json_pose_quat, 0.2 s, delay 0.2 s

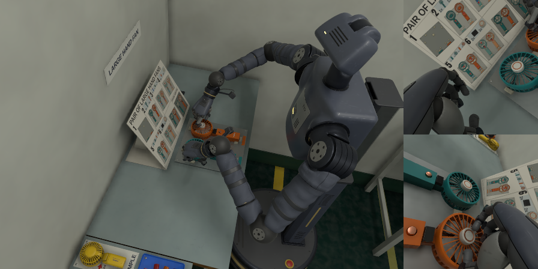R 453 -228 61, 2 2 -100, 50 87 3, 21, tips 16 21 107, 17 71 108, 7 45 64, -10 42 57, -22 41 52. L 470 43 137, 3 -2 -100, -87 50 -3, 21, tips 17 -22 107, 17 -72 108, 6 -43 74, -10 -40 66, -21 -39 60. Base. Camera 440 779 1169, 1 -65 -76, -100 -8 6
{"right": {"position": [0.453, -0.228, 0.061], "rotation": [0.007, 0.259, 0.966, 0.015], "gripper": 0.021, "thumb": [0.016, 0.021, 0.107], "index": [0.017, 0.071, 0.108], "middle": [0.007, 0.045, 0.064], "ring": [-0.010, 0.042, 0.057], "little": [-0.022, 0.041, 0.052]}, "left": {"position": [0.470, 0.043, 0.137], "rotation": [0.006, -0.500, 0.866, -0.016], "gripper": 0.021, "thumb": [0.017, -0.022, 0.107], "index": [0.017, -0.072, 0.108], "middle": [0.006, -0.043, 0.074], "ring": [-0.010, -0.040, 0.066], "little": [-0.021, -0.039, 0.060]}, "base": [0.000, 0.000, 0.000]}

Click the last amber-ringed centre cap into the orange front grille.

{"right": {"position": [0.445, -0.240, 0.052], "rotation": [0.007, 0.259, 0.966, 0.016], "gripper": 0.022, "thumb": [0.017, 0.022, 0.107], "index": [0.016, 0.073, 0.108], "middle": [0.007, 0.044, 0.073], "ring": [-0.010, 0.040, 0.064], "little": [-0.021, 0.039, 0.058]}, "left": {"thumb": [0.016, -0.022, 0.106], "index": [0.016, -0.073, 0.108], "middle": [0.007, -0.043, 0.074], "little": [-0.021, -0.039, 0.059]}}
